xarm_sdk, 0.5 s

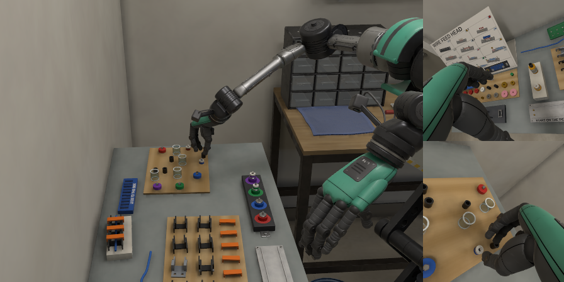R 433 -590 55, 1 0 -100, 23 -97 1, 19, tips 15 30 124, 23 64 126, 6 64 125, -10 40 66, -21 39 59. L 564 192 322, 0 0 -100, -100 0 0, 96, tips 15 12 123, 21 -106 124, 4 -106 125, -13 -107 122, -28 -104 102. Base. Camera 1029 693 827, -39 -79 -47, -90 44 0
right.set_servo_cartesian([432.9, -590.5, 55.3, 179.7, -0.3, 13.4])
right.set_gripper_position(168)
right.move_thumb(14.7, 30.1, 124.3)
right.move_index(23.5, 64.2, 125.9)
right.move_middle(6.1, 63.7, 125.3)
right.move_ring(-10.3, 39.9, 66.0)
right.move_little(-21.2, 39.0, 59.5)
left.set_servo_cartesian([564.2, 191.5, 321.5, 179.9, -0.1, -90.0])
left.set_gripper_position(850)
left.move_thumb(15.1, 12.0, 123.1)
left.move_index(21.1, -105.7, 124.2)
left.move_middle(4.0, -106.2, 125.3)
left.move_ring(-12.5, -106.9, 121.5)
left.move_little(-28.1, -104.4, 102.2)
base.move(0.0, 0.0, 0.0)

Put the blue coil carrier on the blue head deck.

right.set_servo_cartesian([432.0, -589.9, 27.9, 179.7, -0.3, 13.4])
right.set_gripper_position(170)
right.move_thumb(14.7, 30.2, 124.3)
right.move_index(23.8, 64.8, 125.3)
right.move_ring(-10.4, 40.3, 65.6)
right.move_little(-21.6, 38.7, 59.5)
left.set_servo_cartesian([564.4, 191.5, 321.4, 179.9, -0.1, -90.0])
base.move(0.1, -0.1, 0.0)
